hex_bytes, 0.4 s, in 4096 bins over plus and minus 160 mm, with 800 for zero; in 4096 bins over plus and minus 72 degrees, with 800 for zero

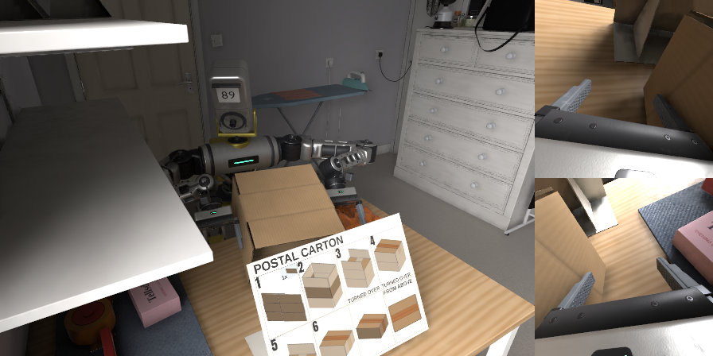R -149 626 807, 25 65 -72, -95 3 -30, 109. L 239 624 917, 16 65 -74, -97 -4 -24, 109. Base. Camera 1495, -1 44 90, 100 2 0

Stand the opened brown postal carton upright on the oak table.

75474165380163481A00074F77565080762B7EE000800800800
